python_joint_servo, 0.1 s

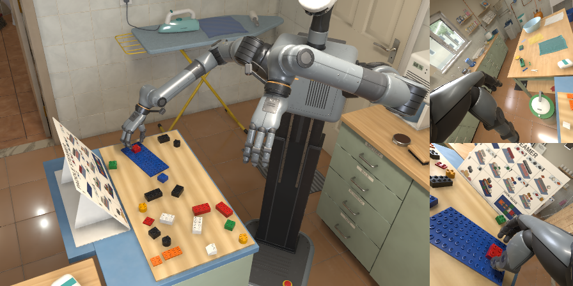R joints -55 41 29 103 67 -32 -7, 188 -651 64, 2 3 -100, 89 -45 0, 44, tips 16 16 124, 26 77 124, 6 77 124, -13 40 63. L joints 104 40 -62 75 -107 91 -124, 592 -44 539, 0 0 -100, -100 0 0, 96, tips 17 13 122, 29 -106 123, 6 -107 125, -18 -107 121. Torso joints 830. Camera 1415 114 1191, -75 -25 -62, -35 93 5
right.servo_j([-0.963, 0.723, 0.500, 1.793, 1.166, -0.559, -0.117])
right.gripper.move(0.044)
right.move_thumb(0.016, 0.016, 0.124)
right.move_index(0.026, 0.077, 0.124)
right.move_middle(0.006, 0.077, 0.124)
right.move_ring(-0.013, 0.040, 0.063)
left.servo_j([1.810, 0.695, -1.080, 1.318, -1.870, 1.585, -2.160])
left.gripper.move(0.096)
left.move_thumb(0.017, 0.013, 0.122)
left.move_index(0.029, -0.106, 0.123)
left.move_middle(0.006, -0.107, 0.125)
left.move_ring(-0.018, -0.107, 0.121)
torso.move(0.830)

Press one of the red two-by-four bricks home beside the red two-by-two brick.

right.servo_j([-0.961, 0.689, 0.502, 1.866, 1.150, -0.602, -0.166])
right.move_thumb(0.017, 0.016, 0.124)
right.move_index(0.027, 0.078, 0.124)
right.move_middle(0.006, 0.076, 0.124)
right.move_ring(-0.013, 0.040, 0.066)
left.servo_j([1.809, 0.696, -1.080, 1.318, -1.871, 1.584, -2.160])
